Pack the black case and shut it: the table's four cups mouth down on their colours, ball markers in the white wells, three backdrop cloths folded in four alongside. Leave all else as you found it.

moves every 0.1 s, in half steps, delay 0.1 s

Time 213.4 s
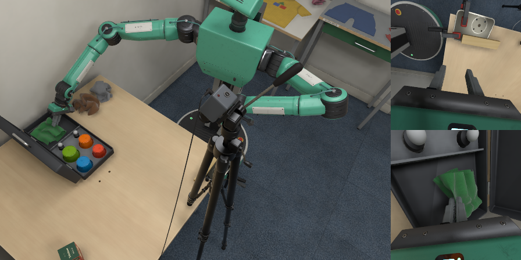C554 R345841484466582453453442433003e414754577 L561794460483599505446495416043e653702435

R511512513
R511512513
R511512513
R509512513
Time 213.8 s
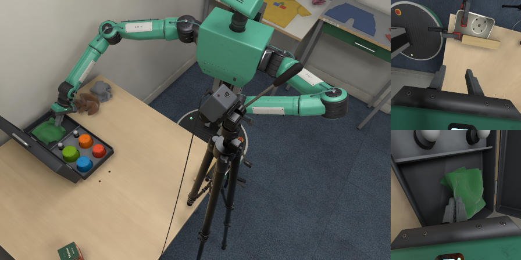C554 R346844487466582453453442433003e414754579 L561794460483599505446495416043e653702435

R508510510
R508506508
hold
R503498503
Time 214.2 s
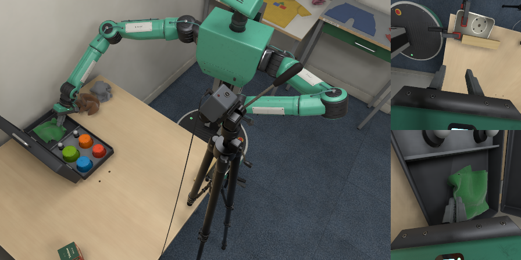C554 R348846489466582453453442433003e414755580 L561794460483599505446495416043e653702435

hold
hold
hold
hold
hold
